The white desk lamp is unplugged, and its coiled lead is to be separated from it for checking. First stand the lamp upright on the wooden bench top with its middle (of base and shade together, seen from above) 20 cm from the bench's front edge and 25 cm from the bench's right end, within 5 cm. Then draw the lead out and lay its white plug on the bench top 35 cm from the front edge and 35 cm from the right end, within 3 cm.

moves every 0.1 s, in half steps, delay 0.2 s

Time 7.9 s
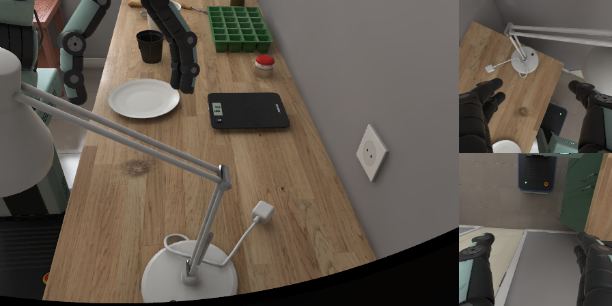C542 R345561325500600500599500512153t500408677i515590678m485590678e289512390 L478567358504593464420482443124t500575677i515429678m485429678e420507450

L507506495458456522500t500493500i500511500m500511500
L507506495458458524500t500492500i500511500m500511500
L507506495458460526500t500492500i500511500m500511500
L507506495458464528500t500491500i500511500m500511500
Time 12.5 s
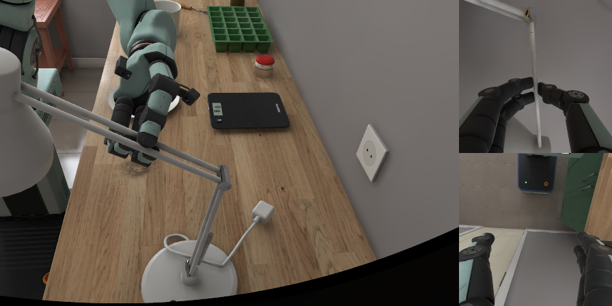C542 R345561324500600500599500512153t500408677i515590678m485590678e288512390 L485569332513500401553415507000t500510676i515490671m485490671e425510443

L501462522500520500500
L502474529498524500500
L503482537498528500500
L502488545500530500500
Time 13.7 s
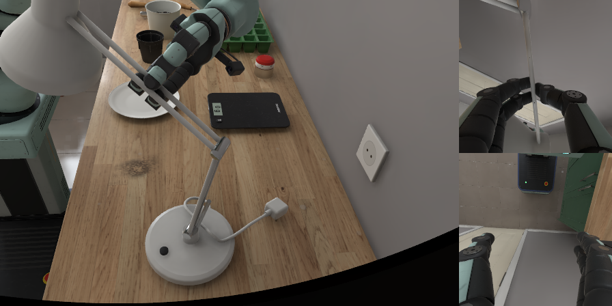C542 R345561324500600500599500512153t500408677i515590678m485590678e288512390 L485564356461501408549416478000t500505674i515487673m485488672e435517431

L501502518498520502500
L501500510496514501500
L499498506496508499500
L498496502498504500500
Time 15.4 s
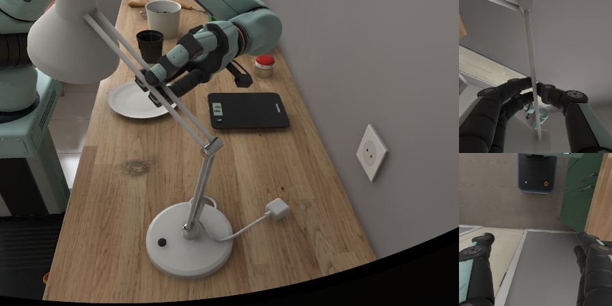C542 R345560325500600500599500512153t500408677i515590678m485590678e288512390 L484567362444494417545414475000t500508675i515489672m485490672e448526430

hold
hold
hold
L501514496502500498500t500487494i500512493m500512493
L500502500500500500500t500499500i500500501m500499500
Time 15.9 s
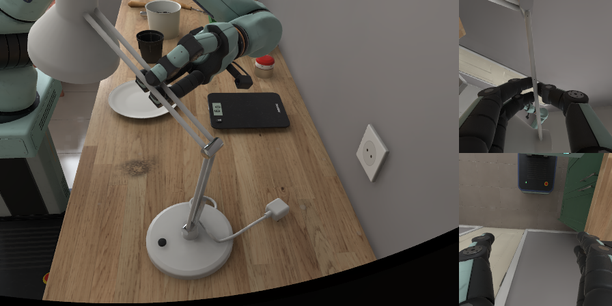C542 R345560325500600500599500512153t500408677i515590678m485590678e288512390 L484567362444494417545414476000t500509675i515490672m485491672e448526430

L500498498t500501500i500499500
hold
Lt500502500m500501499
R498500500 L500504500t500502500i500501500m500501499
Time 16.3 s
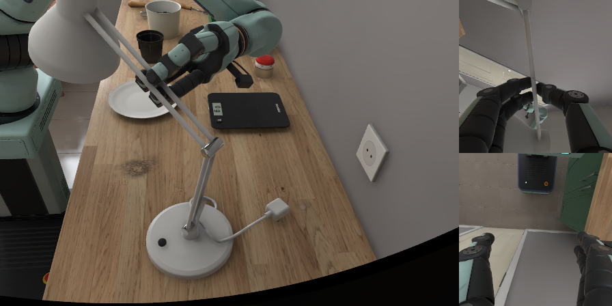C542 R345561325500600500599500512153t500408677i515590678m485590678e288513390 L485567362444493417546414476000t500510675i515487672m485488673e448526431

L512504518t500506500i500496501m500497500e512506516
L527506538501502496500t500513501i500485504m500486503e522512531
L541510554500500486500t500518501i500477505m500478504e527516536
L550516560498500471500t500518501i500473504m500474504e527520534
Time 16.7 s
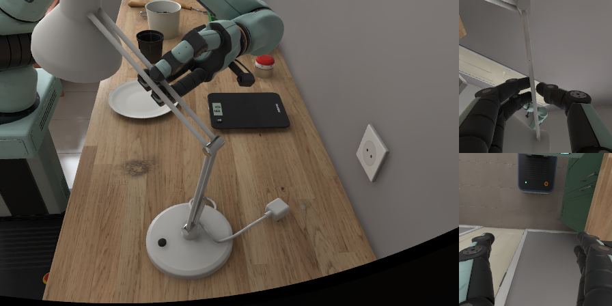C542 R345561325500600500599500512153t500408677i515590678m485590678e288512390 L486567364444494417545414476008t500514675i515483673m485484674e449526432

L551524550496502457500t500515500i500482502m500482502e526522528
L548532533496502447500t500513500i500489501m500489501
L546540517496504443500t500512500i500492500m500492500
L544546506496508441500t500511500i500491500m500491500
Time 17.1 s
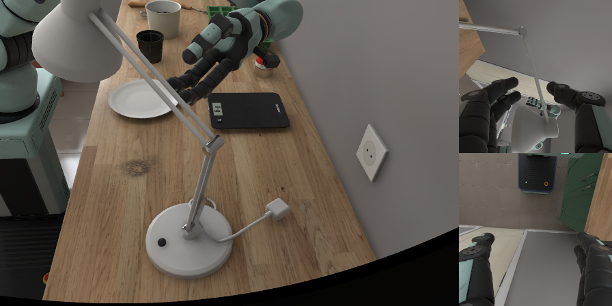C542 R345560325500600500599500512153t500408677i515590678m485590678e288512390 L496571375443506418523405478055t500535676i515457678m485458678e454530439

R500500500 L542548500496510441500t500511500i500489500m500489500
L541548498496512443500t500509500
L541548498496514445500i500496500m500496500
L541548498496516445500
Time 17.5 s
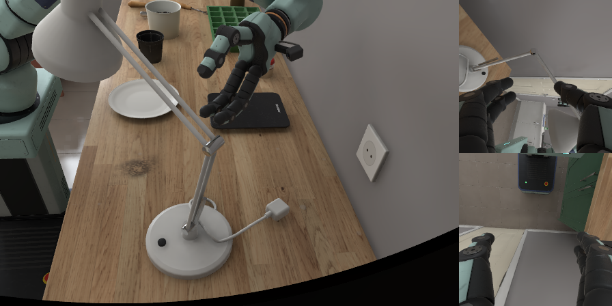C542 R345561325500600500599500512153t500408677i515590678m485590678e288512390 L506581377445527421480404480079t500549677i515446678m485448678e459535439

L541548496498520445500i500501500m500501500
L541548496500522445500i500502500m500502500
L541548496500524445500i500503500m500503500
L541546498500526447500i500503500
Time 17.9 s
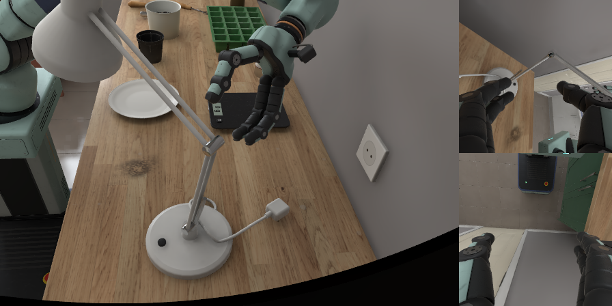C542 R345560325500600500599500512153t500408677i515590678m485590678e288512390 L515592376449547428442419488085t500553677i515444678m485446678e463540437

L541548496501530450500i500503500
L541548496501532450500
L541548496503534452500
L539548496505534454500
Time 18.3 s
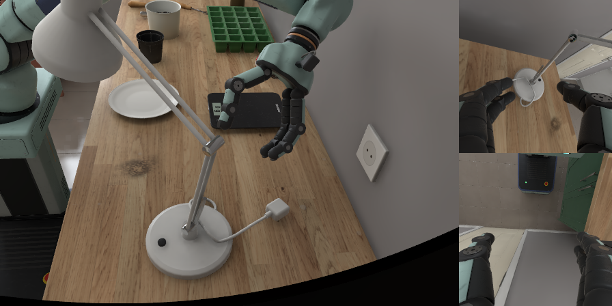C542 R345560325500600500599500512153t500408677i515590678m485590678e288512390 L524603376456565438415447504082t500553677i515447678m485448678e466546434

L539548494505536454500
L539548494506540456500
L541548496508542459500
L541550496508542461500
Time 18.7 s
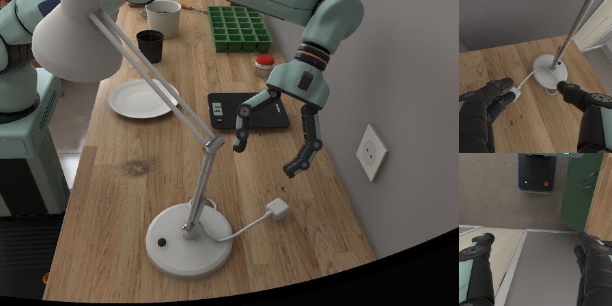C542 R345561325500600500599500512153t500408677i515590678m485590678e288512390 L532613375466580450407477527082t500553677i515448678m485448678e469552430

L541550496509536467500
L537546495508528475500
L525528498504516484500
L510510499503506494500
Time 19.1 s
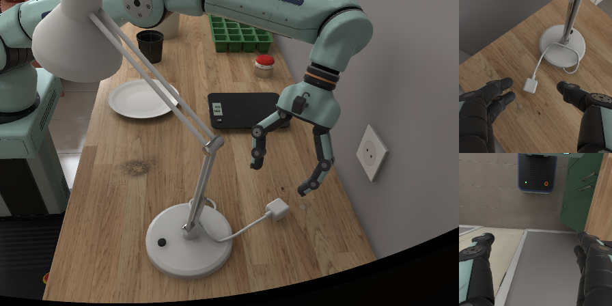C542 R345561325500600500599500512153t500408677i515590678m485590678e288512390 L541624375475590464415497552082t500553677i515448678m485448678e473561425

hold
hold
hold
L497526495t500497500i500503500m500504500
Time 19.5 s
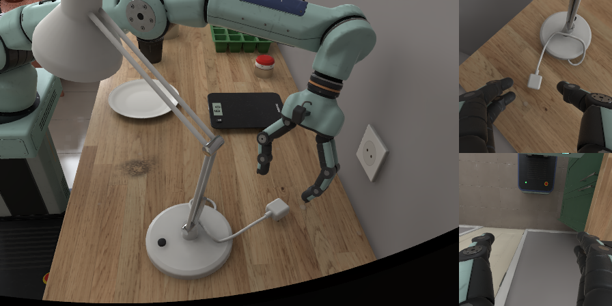C542 R345560325500600500599500512153t500408677i515590678m485590678e288512390 L543627375477591467418500557082t500553677i515448678m485448678e474566423

L496550489t500495500i500505500m500505500
L494566485498500500500t500495500i500505500m500505500
L496568487t500495500i500505500m500505500
L495560491t500495500i500505500m500505500
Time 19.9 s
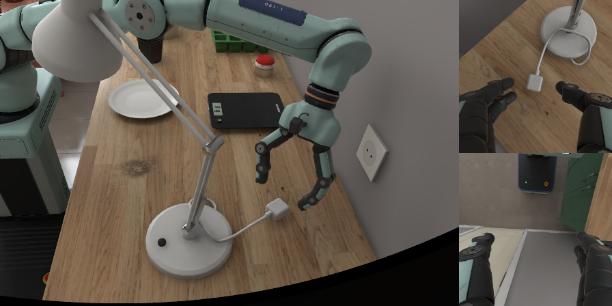C542 R345561325500600500599500512153t500408677i515590678m485590678e288512390 L543634373477591467418500557075t500550677i515451678m485452678e474565422

L495544493t500495500i500505500m500505500
L497524495t500495500i500505500m500505500
Lt500495500i500505500m500505500
Lt500495500i500505500m500505500
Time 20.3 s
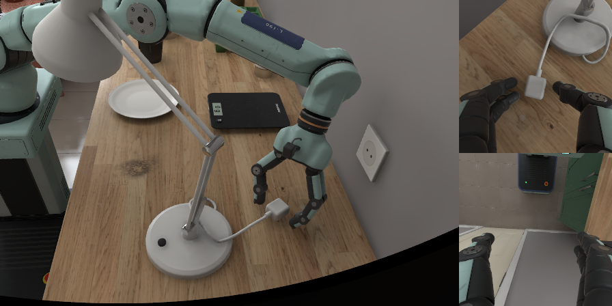C542 R345561325500600500599500512153t500408677i515590678m485590678e288512390 L542645371477591466418500557064t500544677i515457678m485457678e474567422

Lt500495500i500505500m500505500
Lt500495500i500505500m500505500
Lt500495500i500505500m500505500
Lt500495500i500505500m500505500
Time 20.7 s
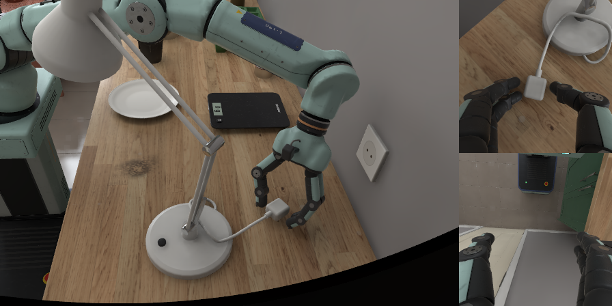C542 R345561325500600500599500512153t500408677i515590678m485590678e288512390 L542645371477591466418500557053t500538677i515462678m485463678e474567422

Lt500495500i500505500m500505500
Lt500495500i500505500m500505500
Lt500495500i500505500m500505500
Lt500498500i500505500m500501500
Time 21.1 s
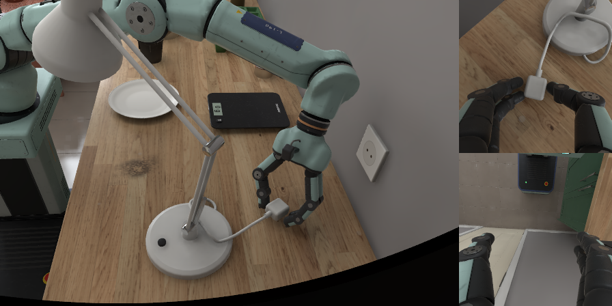C542 R345561325500600500599500512153t500408677i515590678m485590678e288512390 L542645371477591466418500557041t500532677i515468678m485468678e474567422

Lt500501500i500505500
L500500500t500501500i500505500
Li500505500
Li500505500
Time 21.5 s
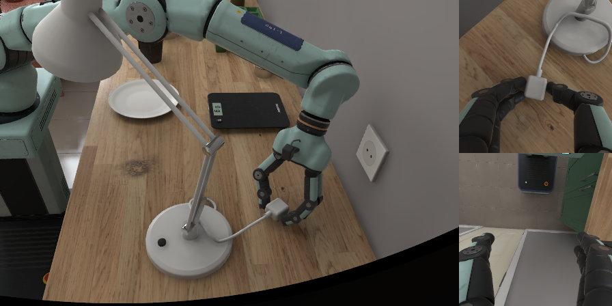C542 R345561325500600500599500512153t500408677i515590678m485590678e288512390 L542645371477591466418500557037t500531677i515474678m485469678e474567422

Lt500498500i500501500
Lt500494498i500503499m500505499
Lt500489497i500506498m500508498
Lt500487496i500509497m500510498
L497496504500496500500t500490497i500507497m500508498
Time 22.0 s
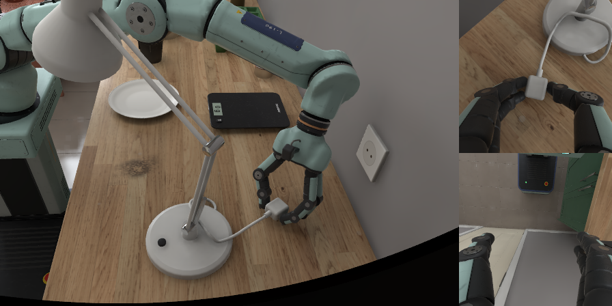C542 R345561325500600500599500512153t500408677i515590678m485590678e288512390 L542645371477591466418500557035t500531677i515477678m485470678e474567422

L492488511500488500500t500492498i500507498m500507499
L486482516500480500500
L481480519500474500500t500491497m500507498
L478482523500468500500t500490497i500508498m500508498
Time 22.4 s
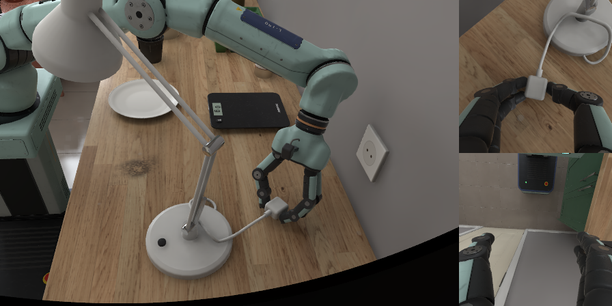C542 R345561325500600500599500512153t500408677i515590678m485590678e288512390 L541645372478591465415500553033t500529676i515477678m485471678e473563423

L478486529500468500500t500488496i500509497m500509497
L473488532500468500500
L471490534500468500500
L471492534500466500500
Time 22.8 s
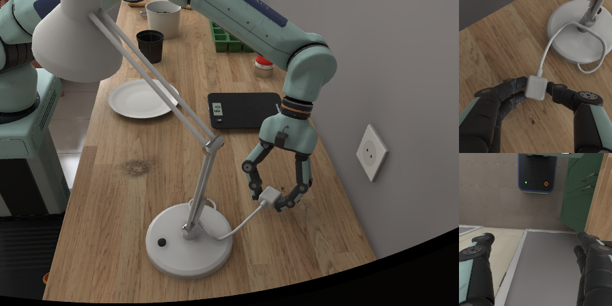C542 R345561325500600500599500512153t500408677i515590678m485590678e288512390 L537641377486591461406500534032t500529676i515478678m485471678e466548427

L471496534500468500500
L471498534500468500500
L471500534500468500500
L471500534500468502500
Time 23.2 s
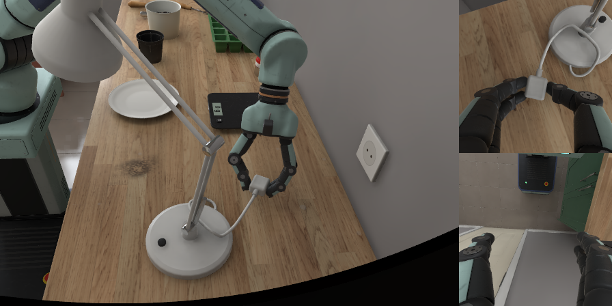C542 R345561325500600500599500512153t500408677i515590678m485590678e288512390 L531640384496591459401501511032t500529676i515478678m485471678e458535432

L470500536500468502500
L473500534502468500500
L473504530502468500500
L474508528500468500500
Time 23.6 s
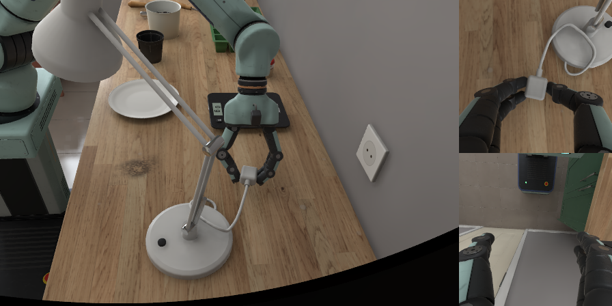C542 R345561325500600500599500512153t500408677i515590678m485590678e288512390 L526640391506591459401500487032t500529676i515478678m485471678e450527437

L473510530500468500500
L478512527500468500500
L481514519500468500500
L486514514500470502500
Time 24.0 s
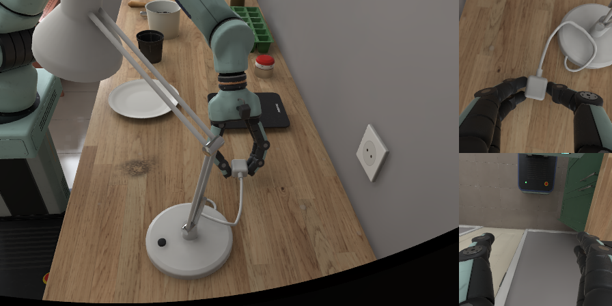C542 R345561325500600500599500512153t500408677i515590678m485590678e288512390 L520642398516591462407501463032t500529676i515478678m485471678e444521440

L488516512502476502500
L493512509502484500500
hold
hold
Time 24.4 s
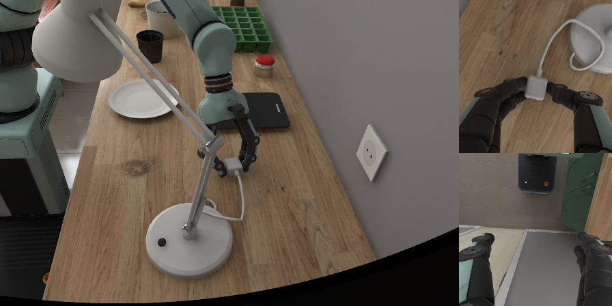C542 R345561325500600500599500512153t500408677i515590678m485590678e288512390 L517645401523591466417500445032t500529676i515478678m485471678e441519440

hold
L498502500500500500500t500491498i500507498m500507499
L498502498t500497499i500502499m500502499
Lt500501500i500499500m500499500
